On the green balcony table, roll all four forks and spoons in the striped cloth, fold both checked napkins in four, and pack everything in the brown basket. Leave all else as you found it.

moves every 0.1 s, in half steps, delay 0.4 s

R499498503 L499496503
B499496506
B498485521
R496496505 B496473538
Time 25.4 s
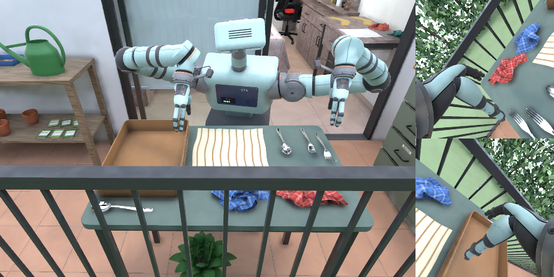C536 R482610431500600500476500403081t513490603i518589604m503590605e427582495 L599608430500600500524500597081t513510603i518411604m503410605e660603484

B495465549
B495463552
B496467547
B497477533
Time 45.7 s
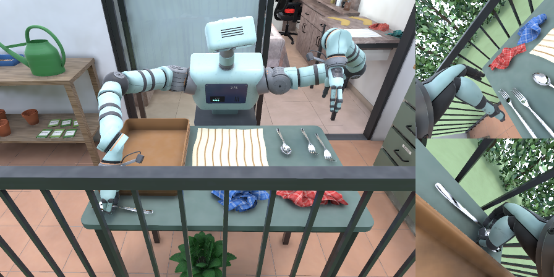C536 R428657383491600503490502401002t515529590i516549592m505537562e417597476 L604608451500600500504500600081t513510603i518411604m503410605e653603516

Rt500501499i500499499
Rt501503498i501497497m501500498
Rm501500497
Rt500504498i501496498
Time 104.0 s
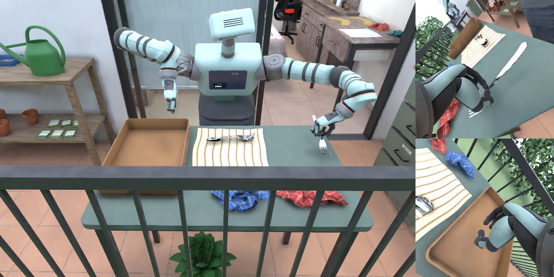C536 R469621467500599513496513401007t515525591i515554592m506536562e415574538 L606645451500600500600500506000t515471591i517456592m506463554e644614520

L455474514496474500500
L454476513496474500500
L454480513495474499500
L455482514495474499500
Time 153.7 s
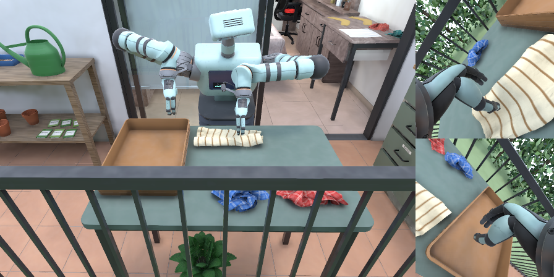C536 R467621469500600509495509401024t513522604i518558605m503558605e413576541 L530642464501600500504500600057t513495605i518426605m503426605e604594497

R498496501i500501500
hold
hold
hold
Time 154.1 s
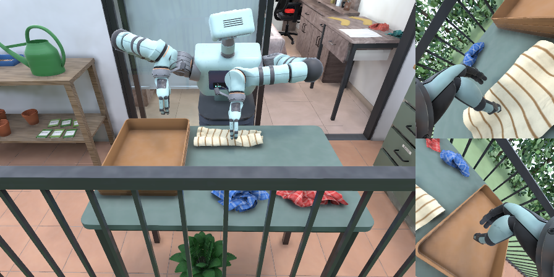C536 R461620467501599510496510401023t513522605i518557605m503558605e411577542 L524645463501600500504500600061t513497605i518424605m504424605e599596495

hold
R504498502
hold
hold
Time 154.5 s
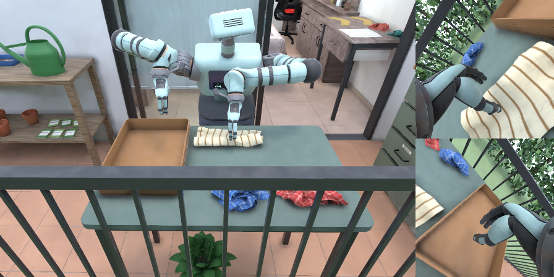C536 R461620467500599510495510401025t513521605i518558605m503557605e411577542 L524645463500600501504499600061t513498605i518424605m504423605e599596495

hold
L502510503
L502526503
L501530502
L501528502
L501522502
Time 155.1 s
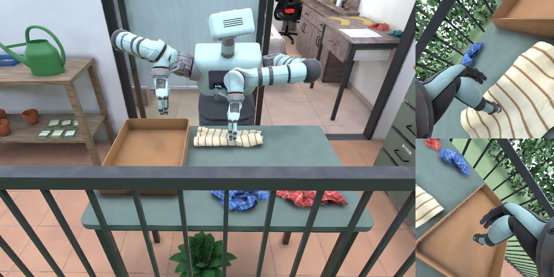C536 R461620467500599510496510401025t513521605i518558605m503557605e411577542 L524645463500600501504499600061t513498605i518424605m504423605e599597495

L501518502
L502512503
L502506503
L501502502
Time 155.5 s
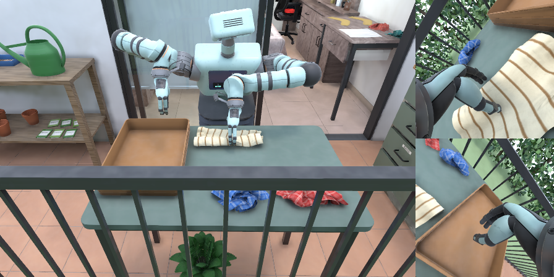C536 R461620467500599510495510401025t513521605i518558605m503557605e411577542 L524652463500600501504499600061t513498605i518424605m504423605e599601494

hold
hold
Lt500499500i500502500m500503500
Li500501500m500501500
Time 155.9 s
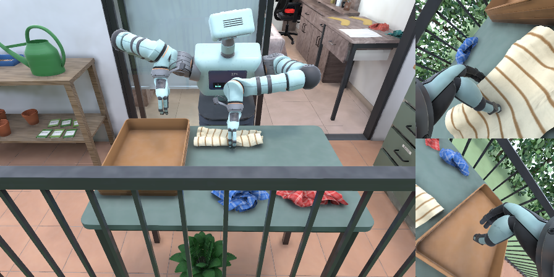C536 R461620467500599510495510401025t513521605i518558605m503557605e411577542 L524655463500600501504499600061t513498605i518424605m504423605e599602493

Lt500494500i500504500m500502500
Lt500498500i500502500m500502500
Lt500497500i500503500
Lt500501500i499500500
Lt500499500i500502500m500503500
Lm500501500
Lt500494500i500504500m500502500
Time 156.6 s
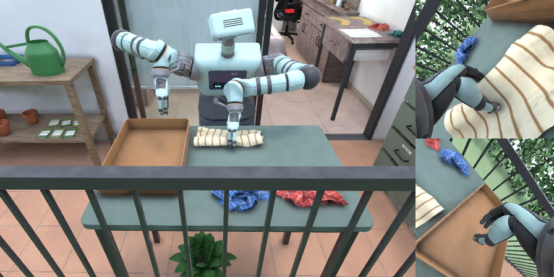C536 R461620467500599510495510401025t513521605i518558605m503557605e411577542 L524655463500600501504499600055t513494605i518427605m504427605e599602493

Lt500498500i500502500m500502500
Lt500496500i500503500m500503500
Lt500491499i500507499m500505499
Lt501487498i500509499m500506499
Lt501487498i500509499m500507499
Lt501490498i500508499m500507499
